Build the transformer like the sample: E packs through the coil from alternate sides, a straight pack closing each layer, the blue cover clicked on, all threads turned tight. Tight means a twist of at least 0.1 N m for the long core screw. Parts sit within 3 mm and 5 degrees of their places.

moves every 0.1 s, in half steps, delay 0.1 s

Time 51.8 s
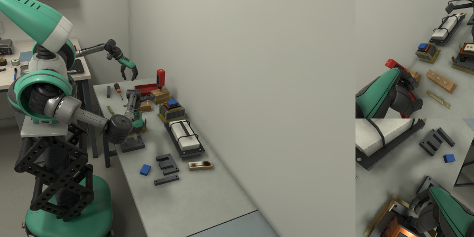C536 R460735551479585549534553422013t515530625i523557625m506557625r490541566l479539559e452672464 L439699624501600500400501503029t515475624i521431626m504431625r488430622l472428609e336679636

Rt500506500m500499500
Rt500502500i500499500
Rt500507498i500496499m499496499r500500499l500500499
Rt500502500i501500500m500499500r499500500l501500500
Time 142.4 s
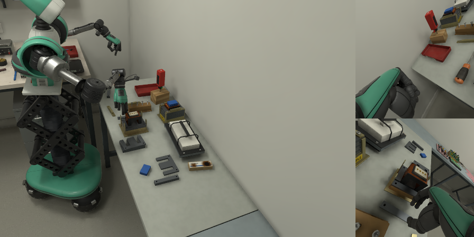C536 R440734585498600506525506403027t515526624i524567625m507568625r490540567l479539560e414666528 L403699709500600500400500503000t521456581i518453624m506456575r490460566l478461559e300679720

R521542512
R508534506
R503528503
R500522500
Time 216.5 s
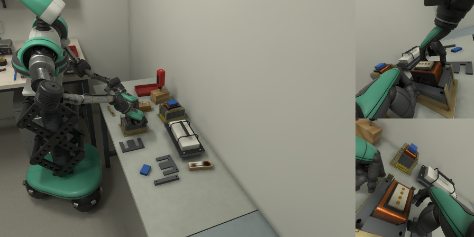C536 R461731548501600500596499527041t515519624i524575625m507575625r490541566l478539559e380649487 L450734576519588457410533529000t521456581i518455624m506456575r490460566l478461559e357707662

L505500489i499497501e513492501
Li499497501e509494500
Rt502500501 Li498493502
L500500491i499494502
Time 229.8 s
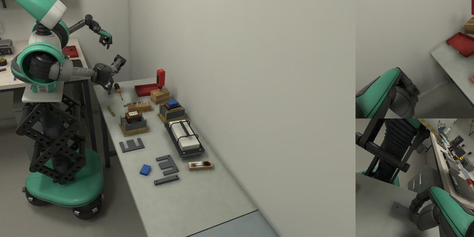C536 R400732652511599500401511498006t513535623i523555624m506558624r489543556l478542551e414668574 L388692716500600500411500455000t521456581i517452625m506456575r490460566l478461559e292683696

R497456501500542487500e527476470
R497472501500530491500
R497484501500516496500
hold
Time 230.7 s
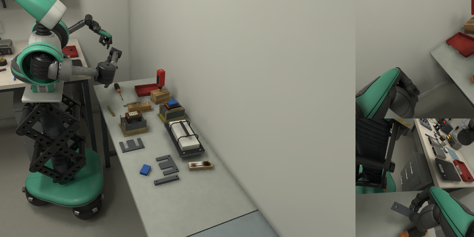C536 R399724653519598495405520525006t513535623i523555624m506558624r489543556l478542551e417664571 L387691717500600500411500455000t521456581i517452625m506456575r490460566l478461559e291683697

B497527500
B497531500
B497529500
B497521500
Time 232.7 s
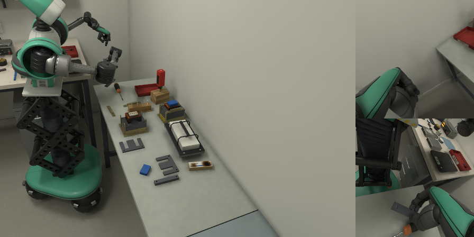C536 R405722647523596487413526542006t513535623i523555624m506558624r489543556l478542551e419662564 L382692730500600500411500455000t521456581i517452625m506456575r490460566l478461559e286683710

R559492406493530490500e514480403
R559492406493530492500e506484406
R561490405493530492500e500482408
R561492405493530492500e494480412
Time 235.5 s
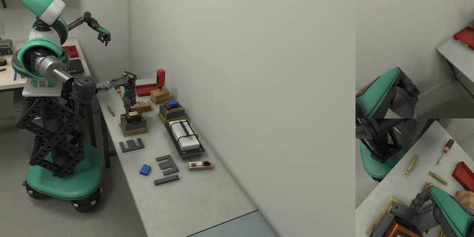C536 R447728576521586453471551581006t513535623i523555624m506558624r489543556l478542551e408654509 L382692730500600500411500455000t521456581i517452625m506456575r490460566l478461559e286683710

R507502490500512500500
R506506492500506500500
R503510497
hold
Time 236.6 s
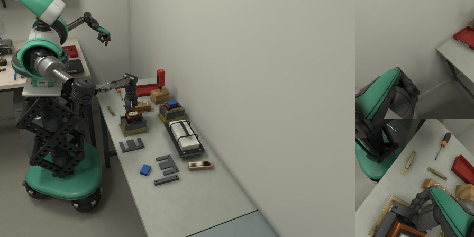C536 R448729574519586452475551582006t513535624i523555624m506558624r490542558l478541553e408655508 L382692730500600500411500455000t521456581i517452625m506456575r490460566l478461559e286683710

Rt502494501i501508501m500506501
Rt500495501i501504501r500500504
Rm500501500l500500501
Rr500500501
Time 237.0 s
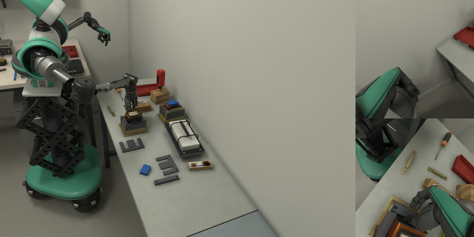C536 R448729574519586452475551582019t515530625i524564626m506564625r490540565l478539559e408655508 L382692730500600500411500455000t521456581i517452625m506456575r490460566l478461559e286683710

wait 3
R499500502
R498500504
Rt500501500
R499498502
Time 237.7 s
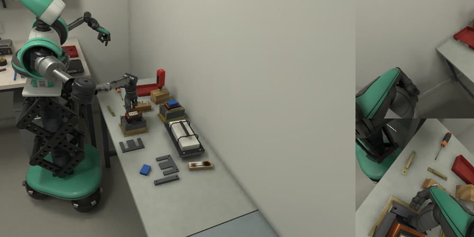C536 R448729575519586452475551582018t515531625i524564626m506564625r490540566l478539559e408655509 L382692730500600500411500455000t521456581i517452625m506456575r490460566l478461559e286683710

hold
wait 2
R499498502496490500500t500505500i500494500m500495500
R501496503492480503500e511492514
R502496501495482502500t500505500i500494500m500495500
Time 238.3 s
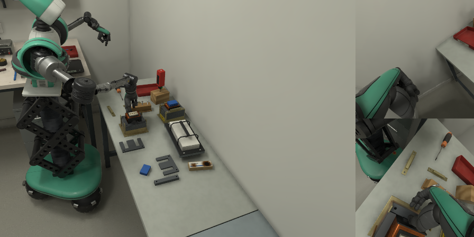C536 R448729575522585451469553579011t515534625i524559626m506560625r490540566l478539559e409655510 L382692730500600500411500455000t521456581i517452625m506456575r490460566l478461559e286683710

R503498499497490501500t500503499i499498499m500499499
R502502496t501510497i499495498m500496498r500500499l501500499
R503500495t500502500i500498500m500499500r499500500l501500500
Rt500505498i500496499m500497499r500500499l500500499
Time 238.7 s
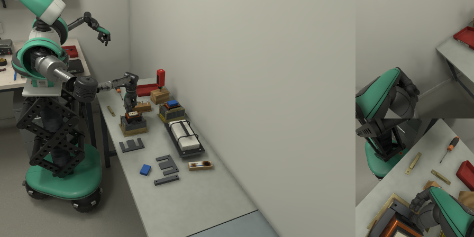C536 R448729574523584451465554576000t516541623i523555624m506557624r490540565l479539559e410654511 L382692730500600500411500455000t521456581i517452625m506456575r490460566l478461559e286683710

R501500498t500502499i499498499m500499500r500500498l500501498
Rt500503499i499497499m500498500r500500497l500500498
Rr500500497l500500498
Rm500499500l500501498
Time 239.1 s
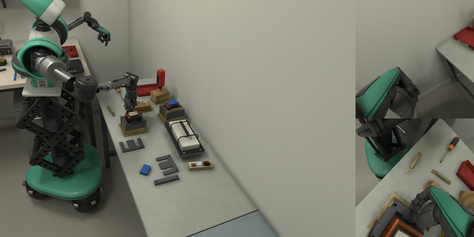C536 R449729574523584451465554577000t515542623i523554624m506555624r490540562l479539557e409654511 L382692730500600500411500455000t521456581i517452625m506456575r490460566l478461559e286683710

Rr500501498
Rt500502500r500501498l501501498
Rr500501498l500500498 Lt500500508i499492502m500500504
Rr500501498l500500498 Lt498508529i500473504m499495522
Rt500502499i500498499m500499499r499501498 Lt495532542i502460503m499472543
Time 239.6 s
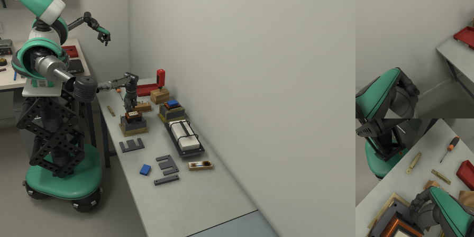C536 R449729574523584451465554577000t515543623i523553625m506554624r490541560l478541554e409654511 L382692730500600500411500455000t521456586i517448626m506457578r490460566l478461559e286683710

Rm500499500 Lt495550532i503456499m501448543l501500500
Lt497544513i504469496m501449525
Lt499527500i504481496
Li504490497m501483500
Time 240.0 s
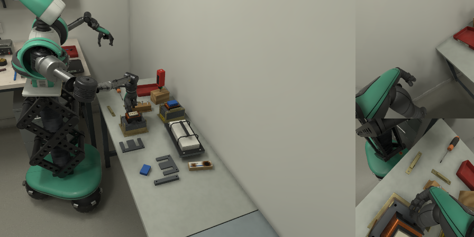C536 R449729574523584451465554577000t515543623i523553624m506554624r490542558l478541553e409654511 L382692730500600500411500455086t516505624i521403627m506405626r490460566l478461559e286683710

Lt499505499
Lm500495500
Rt500501500i500498500
R499496502t500500501i500499500 L504500495500502500500t500497501i500501500m500504500
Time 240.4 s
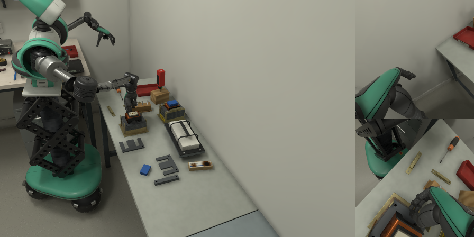C536 R448729574523584451465554577000t515543623i524553625m506554624r490542558l478541553e409654511 L382692730500600500411500455096t515512623i524398626m506394625r490460566l478461559e286683710

R492480512t500501500 L516504479500510500500t500491501i500507500m500509500
R488460521500502500500t500500499i500501500m500501500 L532508460500520500500t500489501i500509500m500512500
R491440520502506501500t500492500i501507500m500507500r500500502l500500502 L553514438500532500500t500489500m500512500
R494430508505516503500t500485501i501512501m500513501l500500503 L567518421500540500500t500488500i500508499m500512500
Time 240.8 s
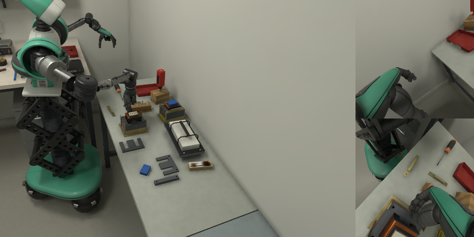C536 R446719578522585451468553578004t515539623i524557625m506558624r490542559l478541554e410652511 L390694720499600500404500471076t515499624i523408626m506408625r490460566l478461559e289681713

R500442487513534506500t500484502i500514501m500513501r501497504l500500503 L573520413500544500500t500487500i500509499m500512500
R503462469519548507500t500489501r500498504l500500503 L574518411499544497500t500486500i500510500m500512500
R506476463520552505500r500499505 L570516415499540497500t500488500i500512500m500512500e552424550
R505480465519550502500 L564516419499538497500t500490500i500512500m500512500e555394552
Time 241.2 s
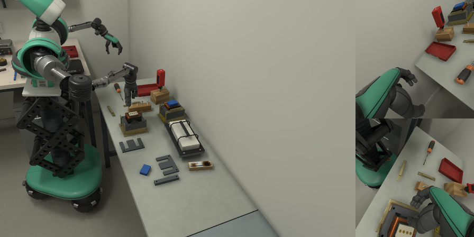C536 R446712573505590457491543590028t515525624i524569626m506569625r490540564l478540557e404650503 L403698704499600500400499498049t515485624i523420626m506422625r490460566l478461559e299668724

R504482473515540500500m500501500l501500501 L549514437498532499500t500491500i500512500m500512500e552400539
R501488483511526501500 L533510462498520499500t500491500i500512500m500512500e542446519
R501490487507518499500 L526504477499512497500t500490500i500505500m500506500
R501492489507518499500l500499501 L524506476499512497500t500497500i500506500m500504500
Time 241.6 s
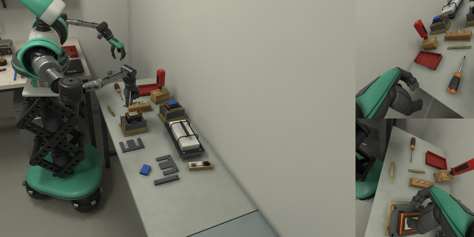C536 R447709569497594466512534593030t515525624i524569626m506569625r490540566l479540558e398649496 L411700694500600501401499515023t515473625i523434626m506436626r490460566l478461559e309657729

R501492487507518499500 L523506473498514499500t500496500m500502500
R501492487507516499500 L521506472500514500500t500497499i500502499m500503499
R501490483510524498500 L530508463500518500500t500499500i500501500m500501500
R502484472515538496500 L549514441500528500500t500498499i500502499m500501499
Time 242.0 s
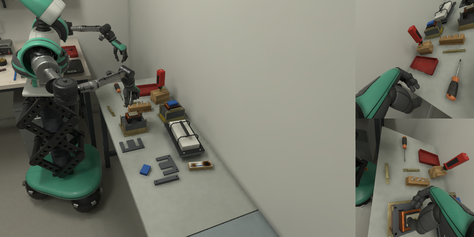C536 R447707565493596474530527592030t515525624i524569626m506570625r490540566l478540559e393648492 L418702686500600500404500529017t515470624i523437625m506438625r490460566l478461559e317670726

R501478463519550493500 L567518421500540500500t501492498i500505499m500504499r500499498l501499498
R503476460519556491500 L572518410500544500500t500501500i501500500m500499500r500499500l501500500
R500478461518558489500 L572518410499544497500t500498500i500501500m500501500r500500499
R500478461517556486500 L571520412499544497500t499503501i500497501m500498501r500500501l500500501
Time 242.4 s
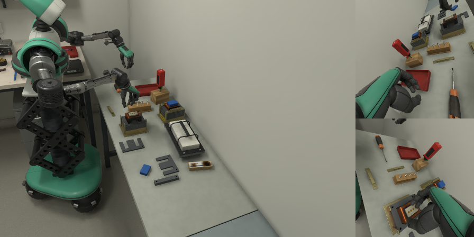C536 R447703559492599489562513577030t515525624i524569626m506570625r490540566l478540559e379646484 L432706669499600500416499555013t515467624i524439625m506439625r490459565l479461559e340683717

R499478464516552485500 L570520414500542500500
R499482473512542488500 L572520414500542500500r500500501
R499488482508528493500 L573520413499544497500m500499500
R500494491503512497500 L573520413499544497500
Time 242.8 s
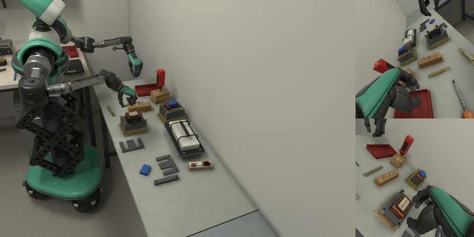C536 R447699553500600500583500555030t515525624i524569626m506570625r490540566l478540559e367643480 L447710650499600501439499579015t515468624i524438625m506438625r490460566l479461559e361685703

L567520421498538499500
R499500502500500500500 L553516436498530499500
R499500502 L534510459498520499500
L516504483
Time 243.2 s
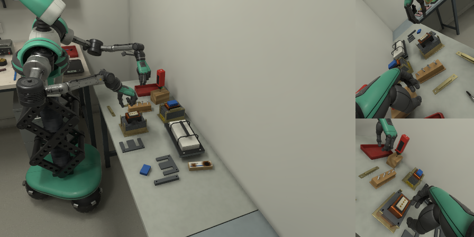C536 R447699553500600500584500554030t515525624i524569626m506570625r490540566l478540559e367643480 L459714635499600501460499591016t515468624i524438625m506438625r490460566l479461559e375681688

L503500497499502497500
hold
hold
hold
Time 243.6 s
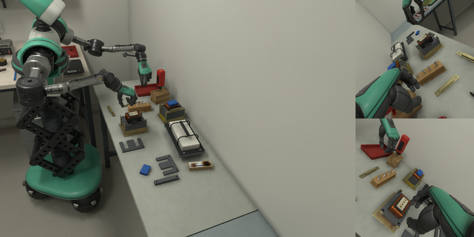C536 R447699553500600500584500554030t515525624i524569626m506570625r490540566l478540559e367643480 L459714636500600500460500592016t515468624i524438625m506438625r490460566l479461559e375681688

hold
B500498500
L499500502 B500494500
B501489500
B502483500
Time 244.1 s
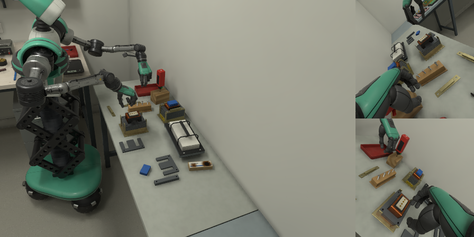C536 R448699551500600500584500554030t515525624i524569626m506570625r490540566l478540559e368643478 L459714634500600500460500592016t515468624i524438625m506438625r490460566l479461559e376681686

B502477500
B502472500
B502468500
B502464500
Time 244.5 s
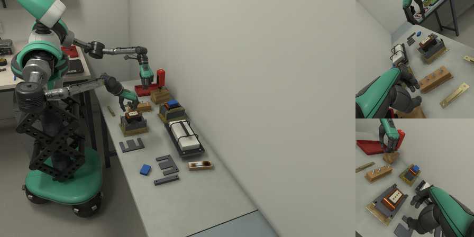C536 R452699538500600500584500554030t515525624i524569626m506570625r490540566l478540559e372643467 L464714621500600500460500592016t515468624i524438625m506438625r490460566l479461559e380681675

B503460500
B503455500
B504451500
B504448500
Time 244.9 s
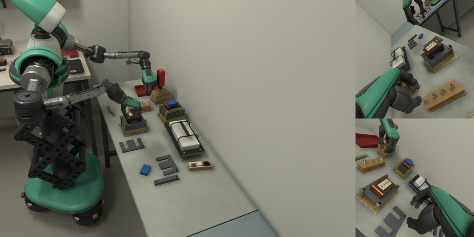C536 R459699520500600500584500554030t515525624i524569626m506570625r490540566l478540559e378643449 L471714603500600500460500592016t515468624i524438625m506438625r490460566l479461559e386681657

B504446500
B504444500
B504441500
B504440500
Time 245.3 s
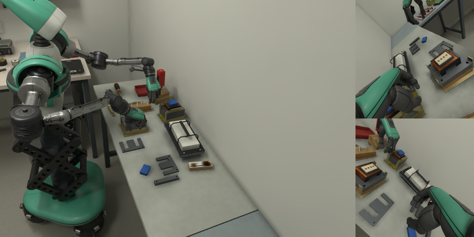C536 R467699496500600500584500554030t515525624i524569626m506570625r490540566l478540559e386643426 L479714579500600500460500592016t515468624i524438625m506438625r490460566l479461559e395681634

B504439500
B504438499
B505437500
B505438500
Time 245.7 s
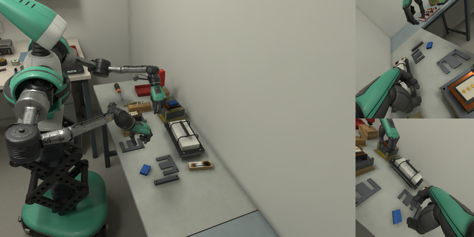C536 R475699474500600500584500554030t515525624i524569626m506570625r490540566l478540559e395643401 L487714557500600500460500592016t515468624i524438625m506438625r490460566l479461559e404681609

B504439500
B504440500
B504441500
B504444500
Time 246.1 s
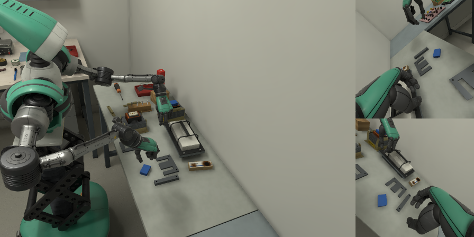C536 R484699449500600500584500554030t515525624i524569626m506570625r490540566l478540559e404643377 L496714532500600500460500592016t515468624i524438625m506438625r490460566l479461559e412681585

B504447500
B504449500
B503452500
B503456500
